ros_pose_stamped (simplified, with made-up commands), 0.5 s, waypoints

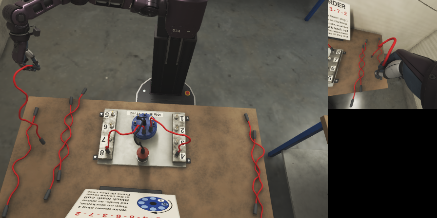R 401 -614 1218, -4 31 -95, 85 -50 -19, 7, tips 18 33 106, 17 54 107, 2 52 108, -8 34 55, -18 33 50. Base. Camera 983 -152 2069, -44 7 -90, -2 100 8
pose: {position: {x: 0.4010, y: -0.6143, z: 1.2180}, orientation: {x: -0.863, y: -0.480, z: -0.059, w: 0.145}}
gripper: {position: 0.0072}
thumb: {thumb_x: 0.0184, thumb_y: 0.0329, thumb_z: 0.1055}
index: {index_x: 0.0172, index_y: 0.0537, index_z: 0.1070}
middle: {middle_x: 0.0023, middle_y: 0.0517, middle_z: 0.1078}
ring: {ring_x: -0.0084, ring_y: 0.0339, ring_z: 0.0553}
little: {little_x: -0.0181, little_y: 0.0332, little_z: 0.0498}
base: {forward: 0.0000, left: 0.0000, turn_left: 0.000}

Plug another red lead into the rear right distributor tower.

pose: {position: {x: 0.4050, y: -0.6142, z: 1.2160}, orientation: {x: -0.863, y: -0.480, z: -0.057, w: 0.146}}
gripper: {position: 0.0000}
thumb: {thumb_x: 0.0159, thumb_y: 0.0575, thumb_z: 0.0948}
index: {index_x: 0.0170, index_y: 0.0416, index_z: 0.1039}
middle: {middle_x: 0.0038, middle_y: 0.0388, middle_z: 0.1020}
ring: {ring_x: -0.0084, ring_y: 0.0338, ring_z: 0.0554}
little: {little_x: -0.0176, little_y: 0.0330, little_z: 0.0494}
